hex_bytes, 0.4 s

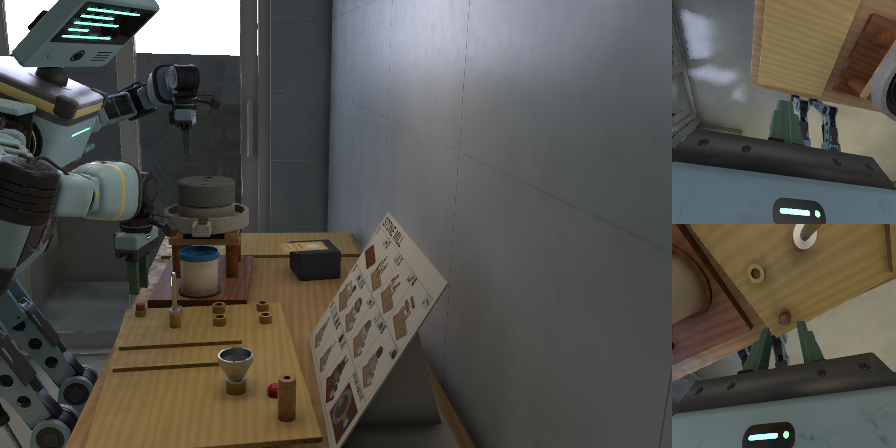R -406 480 1334, -1 100 -1, -13 -1 -99, 36. L -426 276 1927, 1 100 1, 10 1 -99, 0. Base. Camera 1358, 1 24 97, 100 -3 0

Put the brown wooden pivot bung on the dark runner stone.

7DE8108898027FB80FAC3800800800800800800FFF800800800
